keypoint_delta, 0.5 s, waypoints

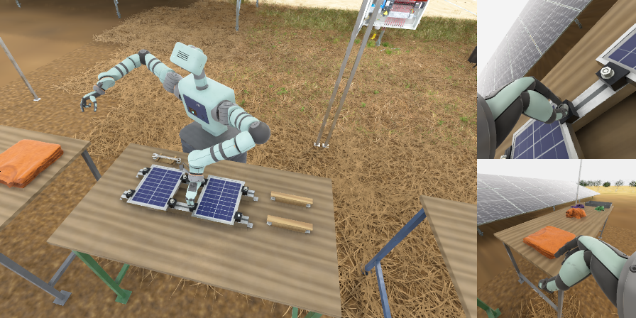R -838 776 1177, 4 71 -70, -100 1 -6, 35, tips 13 7 105, 13 71 105, 5 36 62. L -181 889 622, 0 100 -5, 13 5 99, 2, tips 14 -29 104, 13 -49 105, 5 -38 52. Base. Camera 966, 2 70 72, 100 -3 0

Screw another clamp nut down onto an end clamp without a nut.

R501499499504501501495501501i500500500m500500500 L500499499501501506500500494t500505500i500496500m500500501 B501499500
